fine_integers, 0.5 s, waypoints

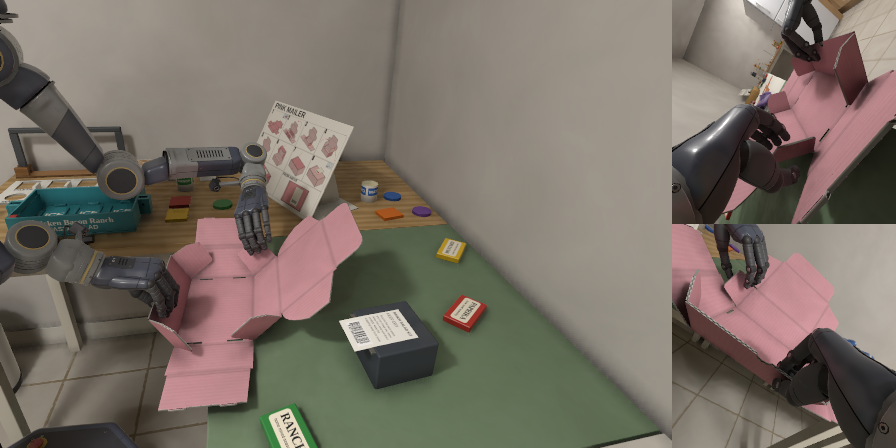R 371 18 49, 36 5 -93, 92 12 37, 0, tips 16 37 124, 22 50 126, 4 50 125, -12 47 121, -28 49 110. L 532 195 64, 25 -41 -88, 24 90 -36, 37, tips 15 -21 124, 21 -73 125, 4 -74 125, -12 -73 121, -27 -75 109. Base. Camera 579 -648 554, 14 88 -45, 99 -14 4
37114,1756,4908,18968,21486,4070,0,1576,3728,12390,2214,5013,12564,412,4964,12455,-1181,4747,12135,-2785,4868,10955,53239,19545,6379,2635,27748,-5768,3727,1494,-2090,12413,2090,-7280,12528,378,-7353,12495,-1238,-7347,12147,-2741,-7536,10920,0,0,0

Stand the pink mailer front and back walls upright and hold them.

37119,1753,4891,18975,21493,4056,0,1668,6437,11186,1884,3236,11754,452,4580,12253,-1100,4246,11860,-2779,4864,10955,53259,19479,6385,2630,27747,-5768,2124,1506,-2761,12412,2088,-6232,12532,382,-6513,12496,-1237,-6295,12149,-2750,-6483,10923,0,0,0
